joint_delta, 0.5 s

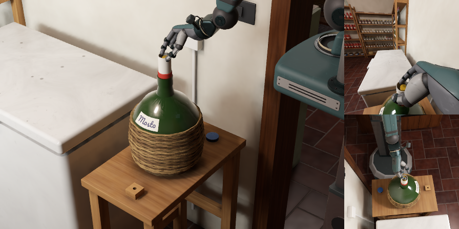R joints -16 36 133 -41 54, 546 176 1129, 27 58 -77, 91 -42 0, 18, tips 15 24 124, 15 70 125, 7 43 73. Torso joints 883. Camera -584 1272 1958, 59 -58 -56, -71 -70 -2

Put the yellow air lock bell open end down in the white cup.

R504494516490499501t500500500i500499500m499500501
